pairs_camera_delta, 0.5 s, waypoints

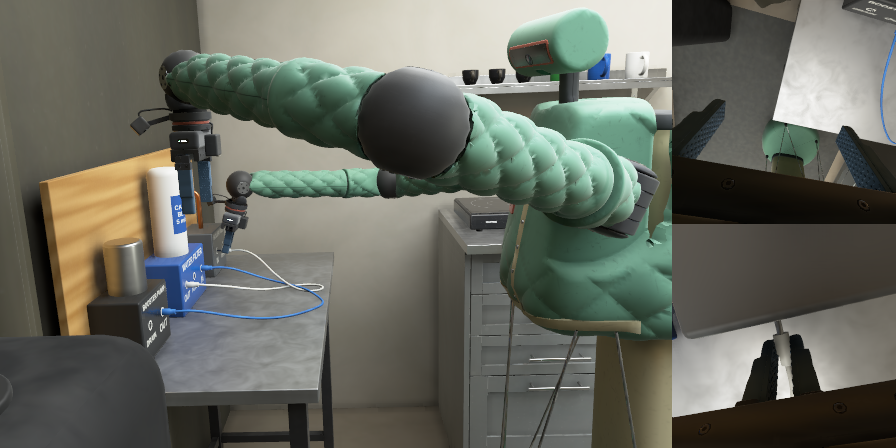R -344 77 1824, -25 95 21, 3 -21 98, 14. L -240 -40 1005, 4 98 21, 2 -21 98, 110. Base. Camera 523, -4 -98 -21

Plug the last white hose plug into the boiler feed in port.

R: position x=-21 y=+1 z=+0 rotation rx=+0.5 ry=-0.3 rz=+0.1 grip=-14 | L: position x=+0 y=+0 z=+0 rotation rx=+0.1 ry=+0.0 rz=+0.0 | base forward=+0 left=+0 turn_left=+0.0
